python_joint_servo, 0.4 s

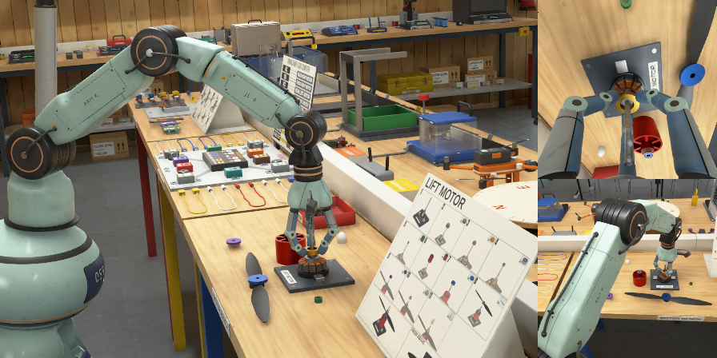R joints 14 44 75 2 55 -168, 576 -147 69, 0 0 -100, -89 45 0, 29, tips 0 -22 146, 19 11 146, -21 12 146. Torso joints 292. Base. Camera 602 -1868 662, -6 97 -25, 100 5 -6
arm.servo_j([0.245, 0.760, 1.315, 0.035, 0.957, -2.938])
arm.gripper.move(0.029)
arm.move_thumb(0.000, -0.022, 0.146)
arm.move_index(0.019, 0.011, 0.146)
arm.move_middle(-0.021, 0.012, 0.146)
torso.move(0.292)
base.move(0.000, 0.000, 0.000)

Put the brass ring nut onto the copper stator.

arm.servo_j([0.245, 0.765, 1.316, 0.035, 0.950, -2.938])
arm.gripper.move(0.013)
arm.move_thumb(0.000, -0.014, 0.143)
arm.move_index(0.008, 0.006, 0.141)
arm.move_middle(-0.009, 0.006, 0.141)
